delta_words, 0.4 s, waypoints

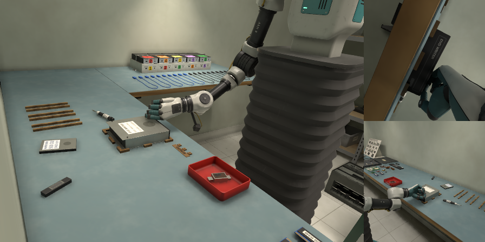R -101 376 916, -92 23 32, -34 -5 -94, 0, tips 18 38 106, 19 53 108, 7 43 69, -10 40 61, -20 38 55. Base. Camera 1226, 4 40 92, 100 -9 0

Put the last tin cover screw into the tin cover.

R right 0t501503498i501497498m500500500r500500500l501500500 B500500500
